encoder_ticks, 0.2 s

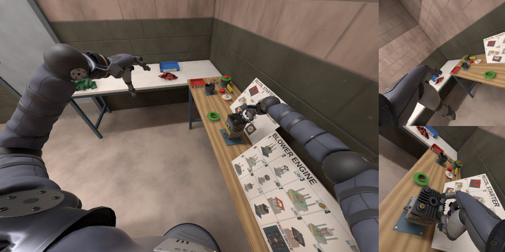R joints 71 21 -74 53 61 -51 17, 745 -149 1030, 0 0 -100, 96 28 0, 0, tips 11 37 107, 26 54 107, 7 45 69, -10 42 62, -22 41 56. L joints 37 66 -3 128 57 -77 33, 518 329 1326, 47 -4 -88, -88 8 -47, 96, tips 15 13 123, 24 -106 124, 6 -106 126, -10 -40 66, -22 -39 60. Torso joints 844. Base. Camera 127 22 1556, 66 19 -72, 27 -96 0
2861,2291,1209,2646,2738,1472,2240,0,11,37,107,26,54,107,7,45,69,-10,42,62,-22,41,56,2467,2800,2015,3503,2693,1175,2425,96,15,13,123,24,-106,124,6,-106,126,-10,-40,66,-22,-39,60,844,0,0,2048

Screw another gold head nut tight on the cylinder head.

2861,2291,1209,2646,2738,1471,2241,0,15,42,104,22,49,105,7,45,68,-10,42,62,-21,41,55,2466,2801,2016,3503,2694,1175,2425,96,15,13,123,24,-106,124,6,-106,126,-10,-40,65,-21,-39,59,844,0,0,2048
